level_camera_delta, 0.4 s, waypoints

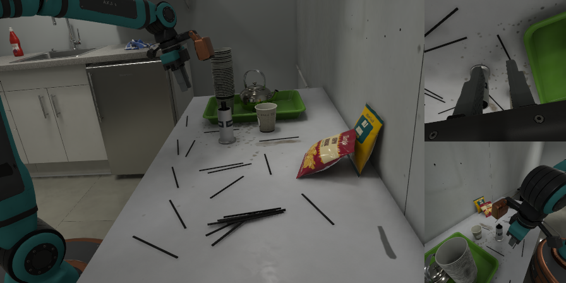R -118 261 1130, 23 97 -4, 25 -2 97, 28. Camera 431, -4 38 92, 99 11 0

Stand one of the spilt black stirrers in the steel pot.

R518587499495477473500
